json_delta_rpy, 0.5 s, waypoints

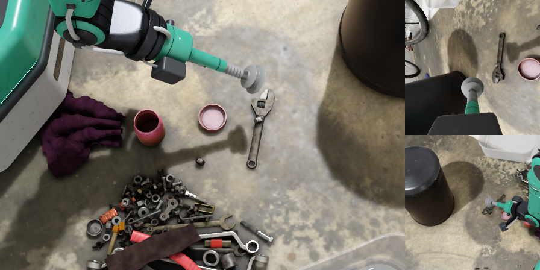R 574 -56 106, 78 1 -62, -62 -1 -78, 40. Camera 570 -417 895, -8 32 -94, 99 9 -5

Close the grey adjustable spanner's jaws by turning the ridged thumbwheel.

{"arm": {"position": {"x": -13.1, "y": 0.3, "z": 26.6}}}
